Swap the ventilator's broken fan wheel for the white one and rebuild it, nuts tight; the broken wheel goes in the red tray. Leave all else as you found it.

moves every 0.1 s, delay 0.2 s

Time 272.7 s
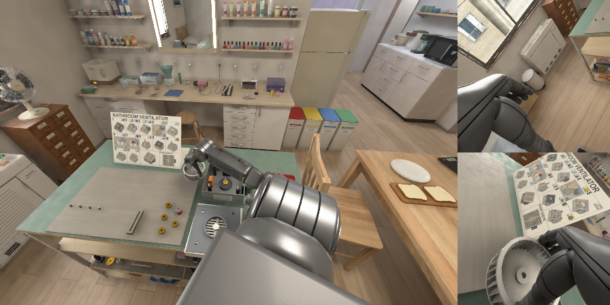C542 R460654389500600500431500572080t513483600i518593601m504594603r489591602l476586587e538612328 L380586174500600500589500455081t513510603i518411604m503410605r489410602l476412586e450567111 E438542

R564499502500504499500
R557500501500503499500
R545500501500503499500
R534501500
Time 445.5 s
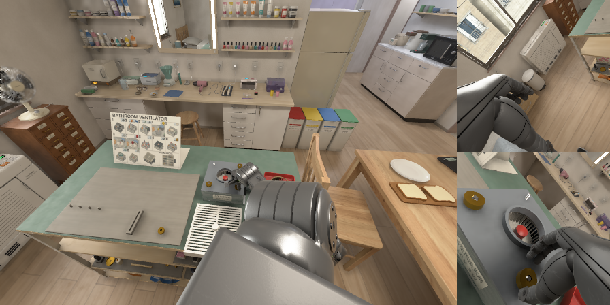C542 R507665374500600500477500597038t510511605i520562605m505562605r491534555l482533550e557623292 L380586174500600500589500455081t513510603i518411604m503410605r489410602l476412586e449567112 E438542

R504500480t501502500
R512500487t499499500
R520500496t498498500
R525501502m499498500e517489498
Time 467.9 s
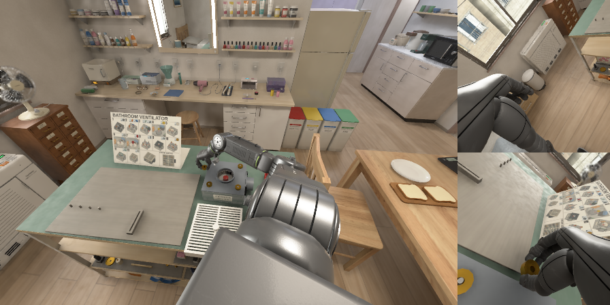C542 R472656396500600499405500530018t513525604i520555605m504556605r491536547l481535542e543601336 L380586174500600500589500455081t513510603i518411604m503410605r489410602l476412586e450567111 E438542

R519498527
R512499515
Rt501528488i498486495r500501500
hold
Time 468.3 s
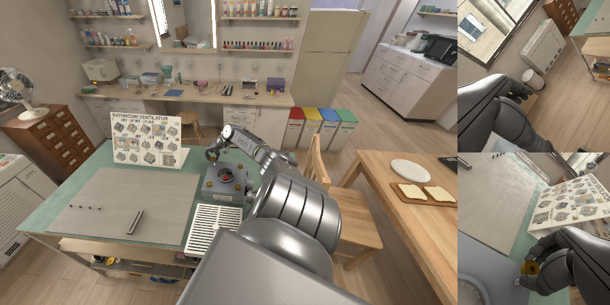C542 R480656409499600499404500529018t513525604i520555605m504556605r491536547l481535542e537598340 L380586174500600500589500455081t513510603i518411604m503410605r489410602l476412586e450567111 E438542

hold
hold
R501505499
R501511498
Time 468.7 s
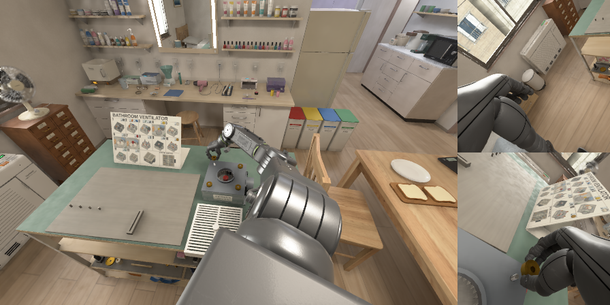C542 R481656409500600500404500529018t512525604i520554605m504557605r491536547l481535542e537598341 L380586174500600500589500455081t513510603i518411604m503410605r489410602l476412586e450567111 E438542

R501514498
R501514498
R501511499
R501508499
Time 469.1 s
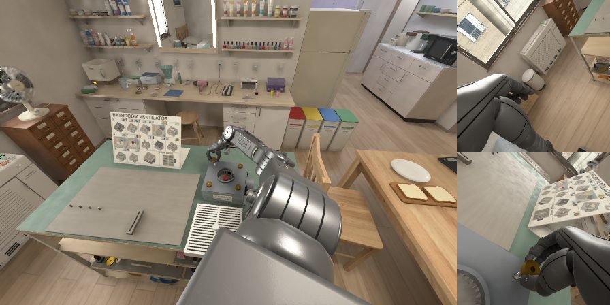C542 R481660409500600500404500529018t512525604i520554605m504557605r491536547l481535542e535599340 L380586174500600500589500455081t513510603i518411604m503410605r489410602l476412586e450567111 E438542

R501506499
R501506499
hold
hold
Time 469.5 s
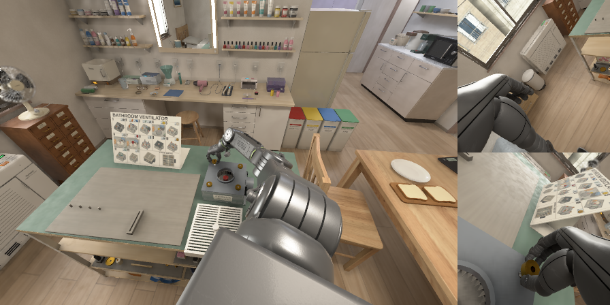C542 R481662409500600500404500529018t512525604i520554605m504557605r491536547l481535542e533600340 L380586174500600500589500455081t513510603i518411604m503410605r489410602l476412586e450567111 E438542

hold
hold
R500501499
R500503500
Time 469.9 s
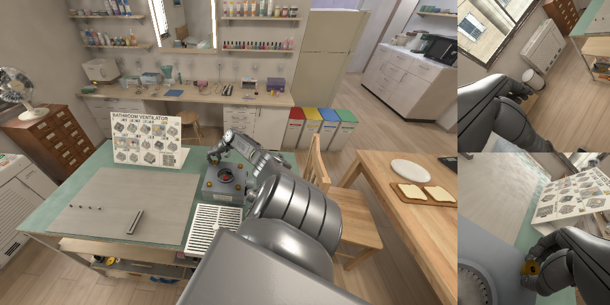C542 R481663409500600500404500529018t512525604i520554605m504557605r491536547l481535542e533600340 L380586174500600500589500455081t513510603i518411604m503410605r489410602l476412586e450567111 E438542

R500504500
R501504500500502500500
R501503500500508500500
R501502500500518499500
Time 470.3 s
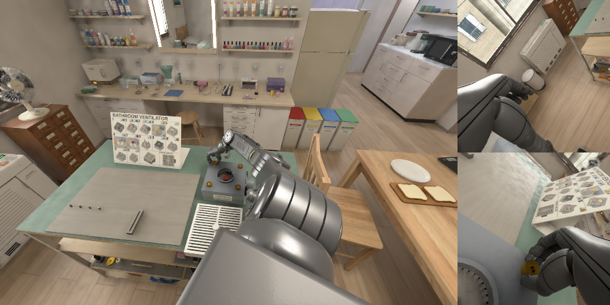C542 R481664409500600500404500529018t512525604i520554605m504556605r491536547l481535542e532601340 L380586174500600500589500455081t513510603i518411604m503410605r489410602l476412586e450567111 E438542

R500500500500534499500
R500500500500548500500
R499500499501558501500e518513484
R499500500502559502500
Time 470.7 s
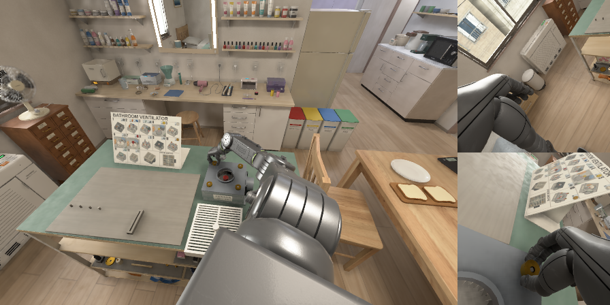C542 R481665409502600499414502551018t512525604i521554605m504556605r491536547l481535542e536602339 L380586174500600500589500455081t513510603i518411604m503410605r489410602l476412586e450567111 E438542

R500499501502545502500
R501499501502526501500t505528488i497487495
hold
hold
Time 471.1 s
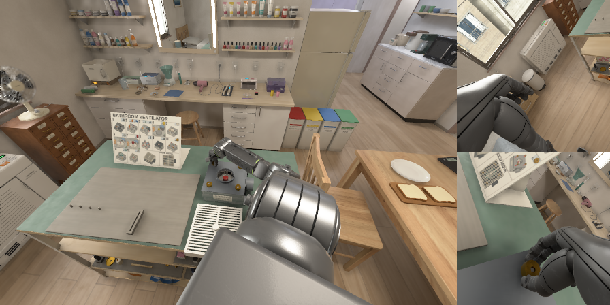C542 R480665409500600499456501590018t511525604i520553605m504557605r491536547l481535542e539606333 L380587174500600500589500455081t513510603i518411604m503410605r489410602l476412586e450567111 E438542

hold
hold
R502499501t501515495i499493498m501492497
R503498502t499500500i500499500m500500501
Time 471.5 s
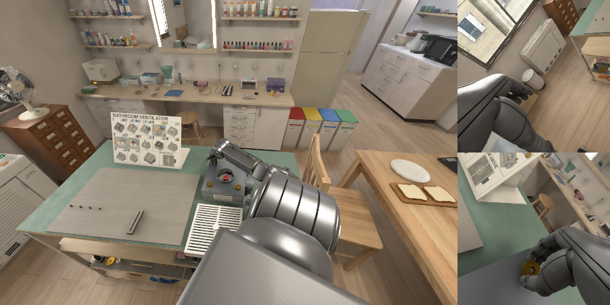C542 R480665409500600500461500592018t513524605i519554605m504556605r491536547l481535542e539608332 L380587174500600500589500455081t513510603i518411604m503410605r489410602l476412586e450567111 E438542

R506498503t500499500i500501500m500501500
R509499505t500499500i500502500m499502500
R509499511t499500500i500502500m500503500
R506499516t498499500i499502500m500503500
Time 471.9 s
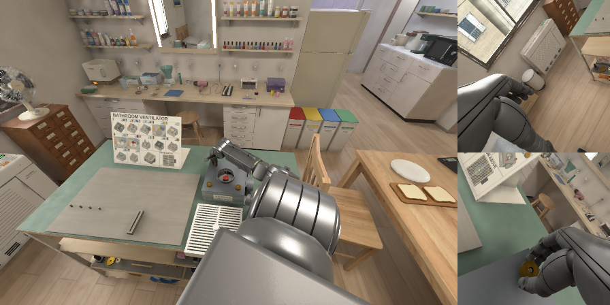C542 R481665410500600500461500592022t513521605i520556605m504557605r491536547l481535542e539607333 L380587174500600500589500455081t513510603i518411604m503410605r489410602l476412586e450567111 E438542

R497499511t499495499i500505500m500505500r500499503l501499503
R488500502i500504500m501503500
R482500495i501503500r500498506l501499505
R480499492t503502499r500500503l500499503
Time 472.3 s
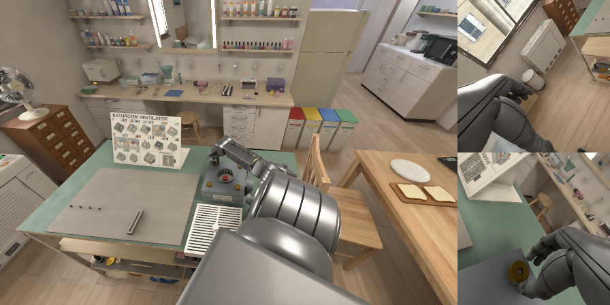C542 R481665413500600500461500592036t510513605i519561605m504562605r491536549l482534545e536606334 L380586174500600500589500455081t513510603i518411604m503410605r489410602l476412586e449567111 E438542

R485499487t506505500r500501503
R493499482t507509500r500500502l500500501
R502500479t505510500l501500501
R508500480t501503500l501500501
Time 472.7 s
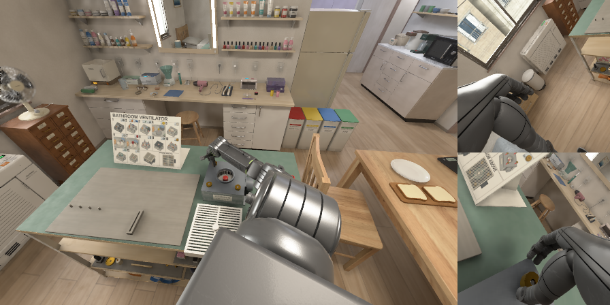C542 R476665411500600500461500592037t512512604i520562605m505562605r491536553l481533548e534608334 L380587174500600500589500455081t513510603i518411604m503410605r489410602l476412586e449567111 E438542

R515499489t499500500r500499501l500500501
R520499499l500500501
R524500506l500500501
R526500509m499494499r500500501
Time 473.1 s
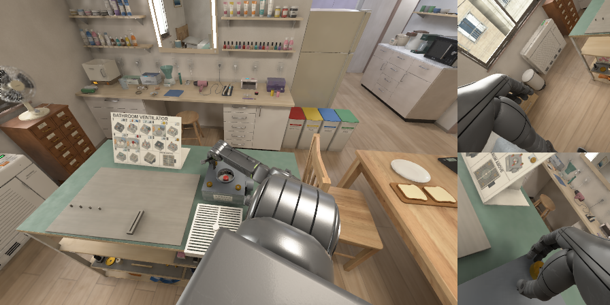C542 R479665405500600500461499592034t514517604i520562605m506566606r492534554l482533549e540609331 L380586174500600500589500455081t513510603i518411604m503410605r489410602l476412586e450567111 E438542

R519500512m499492498
R509500515m499493498
R498500518i498493500m500499500
R490499517i499497500
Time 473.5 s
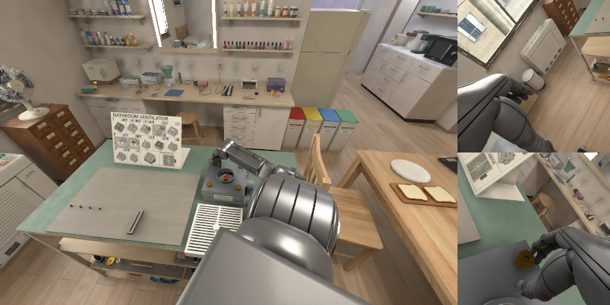C542 R486665409500600500461500592034t513517604i521566606m505561605r492534555l482533550e544607331 L381586174500600500589500454081t513510603i518411604m503410605r489410602l476412586e450567111 E438542

R485499510m500502501
R482499500i500501500
R480499494
R480499491
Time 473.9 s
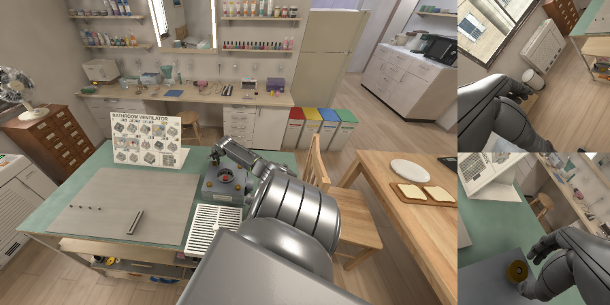C542 R482665413500600500461500592034t509514604i520561605m505562605r492534555l482533550e537606334 L380587174500600500589500455081t513510603i518411604m503410605r489410602l476412586e450567111 E438542

R485499487t507505501
R492499483t508508501
R501500480t506509500
R508500480t501503500
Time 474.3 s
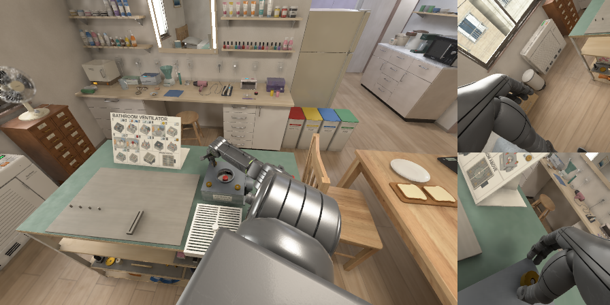C542 R476665410500600500461500592034t513515605i520562605m505562605r492534555l482533550e535608333 L380587174500600500589500455081t513510603i518411604m503410605r489410602l476412586e450567111 E438542

R515499489t499499500
R520499499t498498500
R525500506
R526501509
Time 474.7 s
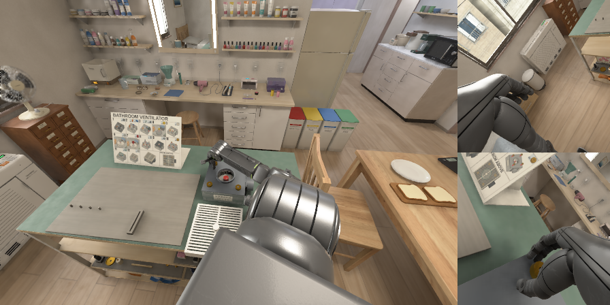C542 R479665405500600500461499592033t514518605i520562605m506566606r492534555l482533550e540609331 L380586174500600500589500455081t513510603i518411604m503410605r489410602l476412586e450567111 E438542

R519501512m499492498
R508500514i499494499m499494498
R494499508i499492499m500499500
R484499501i500497500
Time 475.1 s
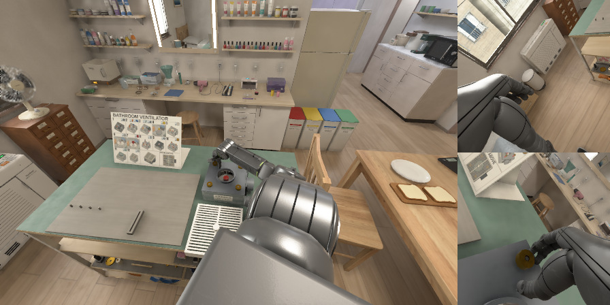C542 R486665409500600500461500592034t513517605i520566606m505561605r492534555l482533550e544607331 L381586174500600500589500454081t513510603i518411604m503410605r489410602l476412586e450567111 E438542

R484499497
Ri500501500m500501500
Ri500501500
hold
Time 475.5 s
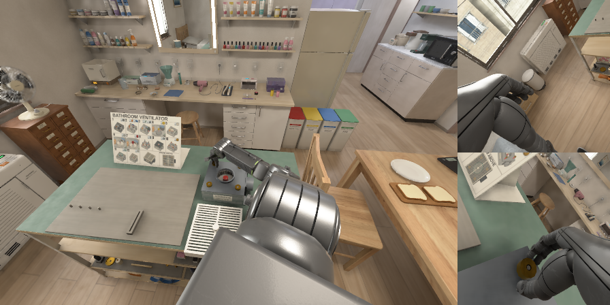C542 R481665410500600500461500592032t513517605i520561605m505561605r492534555l482533550e539607333 L380587174500600500589500455081t513510603i518411604m503410605r489410602l476412586e450567111 E438542

hold
R501500499
hold
hold
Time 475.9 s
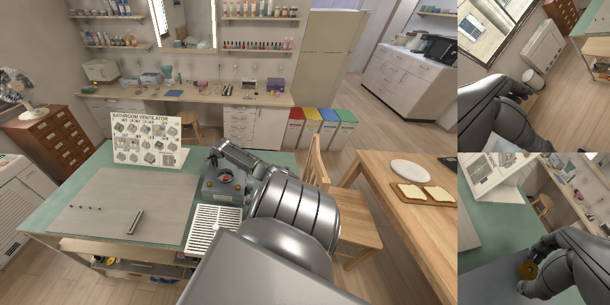C542 R481665410500600500461500592033t513517605i520562605m505562605r492534555l482533550e539607333 L380586174500600500589500455081t513510603i518411604m503410605r489410602l476412586e450567111 E438542

R501500499
R501500498
hold
hold
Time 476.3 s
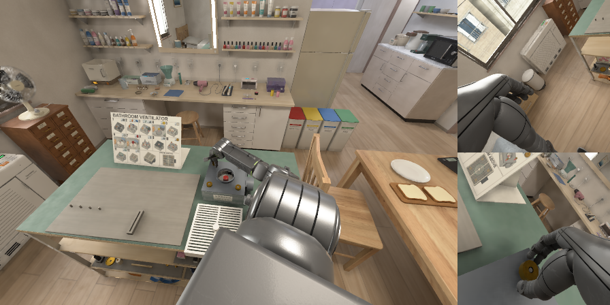C542 R481665409500600500461500592033t513517605i520562605m505562605r492534555l482533550e539608332 L380587174500600500589500455081t513510603i518411604m503410605r489410602l476412586e450567111 E438542

hold
R501499507
R500499513
R492499510
R483499501
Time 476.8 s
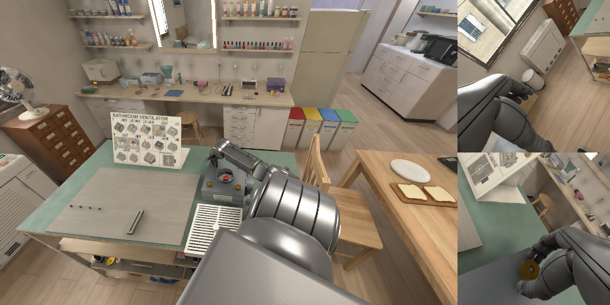C542 R481665410500600500461500592033t513517605i520562605m505562605r492534555l482533550e539608333 L380587174500600500589500455081t513510603i518411604m503410605r489410602l476412586e450567111 E438542

R485499491
R491499484t502507499
R501499480t502508499
R507499479t501503500
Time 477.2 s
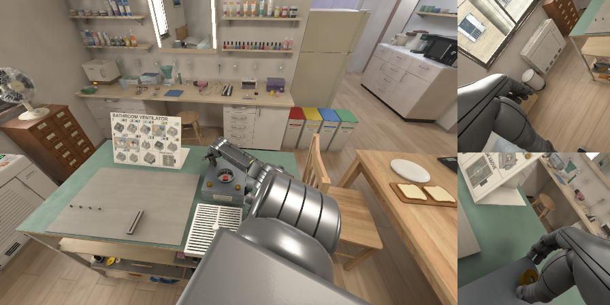C542 R477665411500600500461500592038t511511605i520562605m505562605r492534555l482533550e534608334 L380586174500600500589500455081t513510603i518411604m503410605r489410602l476412586e449567111 E438542

R514499488t501500500
R520499499t500498500
R524500506
R526501509m499494499
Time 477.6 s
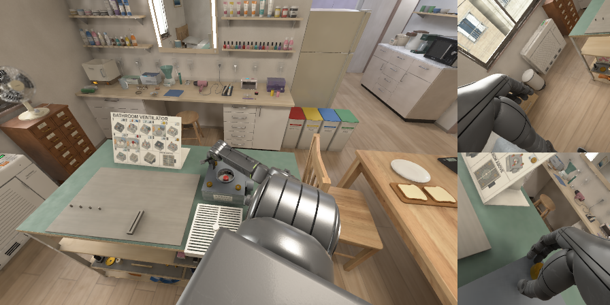C542 R478665405500600500461500592032t513518604i520562605m505565606r492534555l482533550e540609331 L380587174500600500589500455081t513510603i518411604m503410605r489410602l476412586e450567111 E438542

R519501512m499492499
R509500515i498494499m499493498
R498499518i498492499m500498499
R490499518m500501500
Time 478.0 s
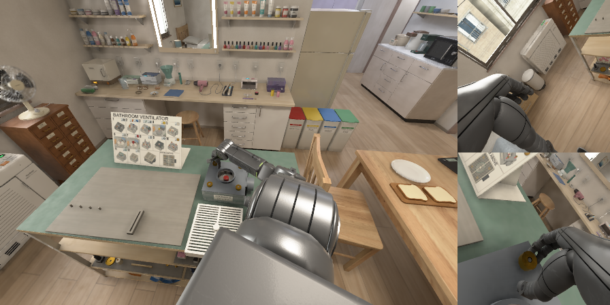C542 R485665408500600500461500592036t513516604i521568606m505563605r492534555l482533550e544607331 L381587174500600500589500454081t513510603i518411604m503410605r489410602l476412586e450567111 E438542

R485500510i500500501
R482500500
R481499494500500500500i500501500
R480499491t504503500
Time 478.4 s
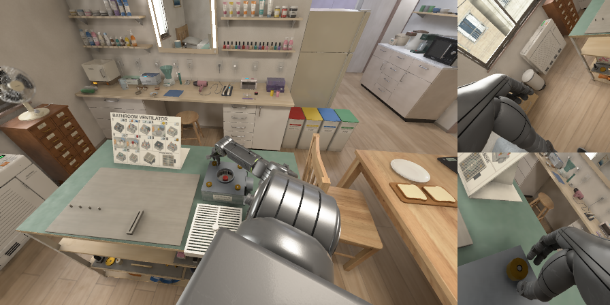C542 R483665413500600500461500592032t512516604i519561605m505561605r492534555l482533550e537606334 L380586174500600500589500455081t513510603i518411604m503410605r489410602l476412586e450567111 E438542

R485499487t507506501
R492499483t508509500
R501500480t506509500
R508499480t501502500e522501493
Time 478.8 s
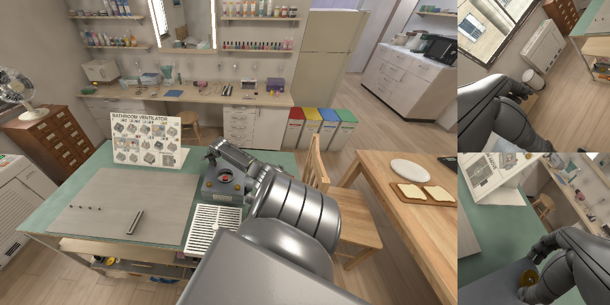C542 R476665411500600500461500592038t510511604i519561605m505562605r492534555l482533550e533608334 L380586174500600500589500455081t513510603i518411604m503410605r489410602l476412586e449567111 E438542

R515499489t498499500
R521499499t498498500
R525500506
R526500509t499499500m499494499
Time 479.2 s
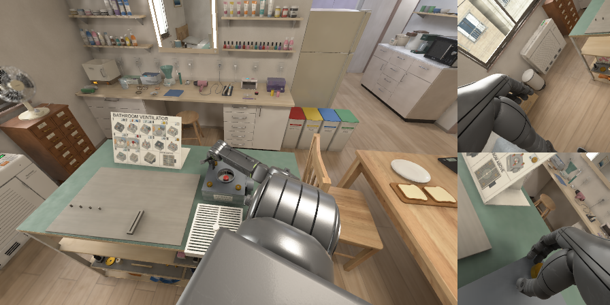C542 R479665405500600500461500592033t514518604i519562605m506566606r492534555l482533550e541608331 L380586174500600500589500455081t513510603i518411604m503410605r489410602l476412586e450567111 E438542

R519500512i500499500m499492499
R508500515i499494500m499493499
R498500518i499493499m500499500
R490499517
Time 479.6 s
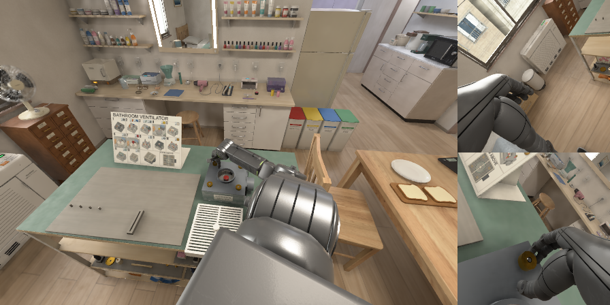C542 R485665409500600500461500592034t513517604i521567606m505562605r492534555l482533550e544606332 L381586174500600500589500454081t513510603i518411604m503410605r489410602l476412586e450567111 E438542

R485499510i500499500
R483499500i500501500m500501500
R481499494
R480499491t504502500i500501500
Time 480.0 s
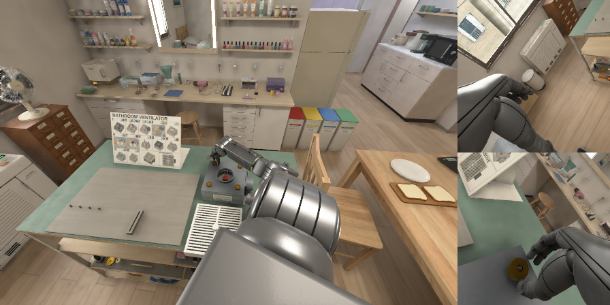C542 R482665413500600499461501592033t511515604i520561605m505561605r492534555l482533550e537606335 L380586174500600500589500455081t513510603i518411604m503410605r489410602l476412586e450567111 E438542

R485499487t508505500
R492499483t509508500
R501500480t506508499
R508500480t500502500
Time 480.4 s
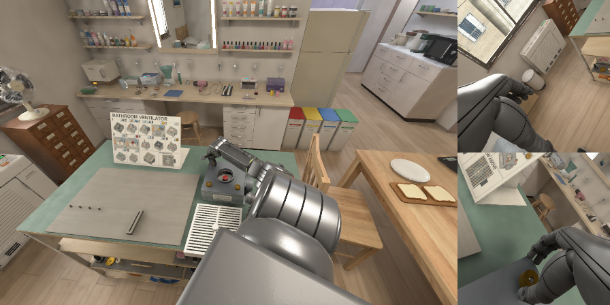C542 R476665411500600500461500592038t510511605i520562605m505562605r492534555l482533550e534607334 L380586174500600500589500455081t513510603i518411604m503410605r489410602l476412586e449567111 E438542

R515499489t498499500
R520499499
R524500506
R526500509m499494499
